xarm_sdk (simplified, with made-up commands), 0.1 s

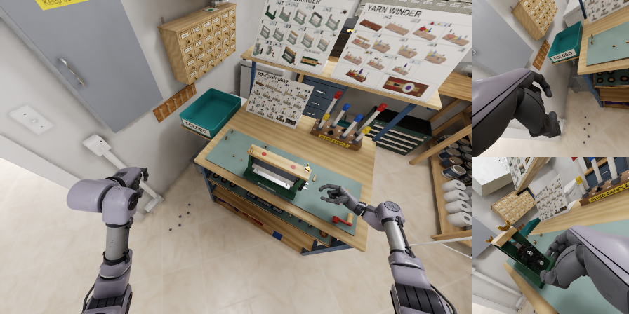R 523 -421 124, 14 94 -32, 98 -17 -6, 30, tips 16 25 124, 23 70 125, 5 71 125, -11 40 65, -27 38 59. L 488 357 290, 4 3 -100, -99 -14 -4, 17, tips 16 -24 108, 23 -69 110, 5 -44 74, -11 -40 66, -27 -38 60. Base. Head 0 55. Camera 232 0 852, 57 0 -82, 0 -100 0
right.set_servo_cartesian([522.5, -421.1, 124.2, -168.9, -71.1, 69.7])
right.set_gripper_position(268)
right.move_thumb(15.6, 25.0, 123.7)
right.move_index(22.5, 70.0, 125.1)
right.move_middle(5.0, 70.5, 124.6)
right.move_ring(-11.3, 39.9, 65.3)
right.move_little(-27.1, 37.9, 58.8)
left.set_servo_cartesian([487.5, 357.1, 289.9, -177.6, 1.6, -82.0])
left.set_gripper_position(154)
left.move_thumb(15.6, -23.8, 108.5)
left.move_index(22.9, -69.1, 109.6)
left.move_middle(5.0, -43.5, 74.1)
left.move_ring(-11.3, -40.2, 65.7)
left.move_little(-27.1, -37.8, 59.6)
base.move(0.0, 0.0, 0.0)
head.move(0.1, 55.1)

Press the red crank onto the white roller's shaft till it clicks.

right.set_servo_cartesian([516.0, -428.7, 120.6, -180.4, -65.3, 87.3])
right.set_gripper_position(315)
right.move_thumb(15.0, 21.6, 124.2)
right.move_index(22.7, 73.0, 125.3)
right.move_middle(5.0, 71.8, 125.2)
right.move_ring(-11.3, 40.4, 66.0)
right.move_little(-27.1, 37.9, 60.1)
left.set_gripper_position(156)
left.move_thumb(15.6, -24.0, 108.5)
left.move_index(23.1, -69.6, 109.5)
left.move_middle(5.0, -43.7, 73.7)
left.move_ring(-11.5, -39.8, 65.1)
left.move_little(-27.1, -37.7, 59.7)
